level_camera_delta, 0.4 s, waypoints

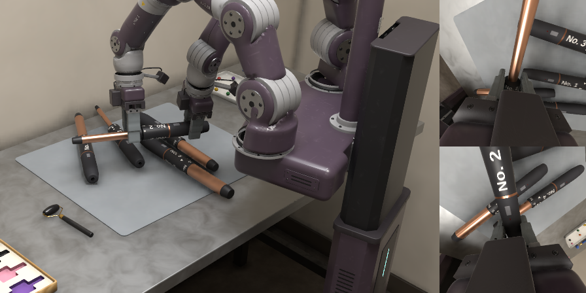R -6 850 1601, -8 96 25, -34 -27 90, 34. L -149 851 1547, 8 97 -23, -34 24 91, 34. Base. Camera 1814, 4 49 87, 100 -7 0

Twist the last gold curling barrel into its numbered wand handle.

R501500500490500497490 L506500502510499503490 B500500500
